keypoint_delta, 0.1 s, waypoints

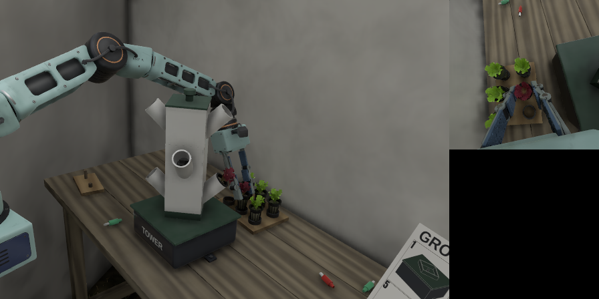R 93 566 1023, 31 90 -30, -71 1 -70, 38. Base. Camera 653, 3 40 92, 100 -7 0

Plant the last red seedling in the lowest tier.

R497484502498500495505499501 B500500500
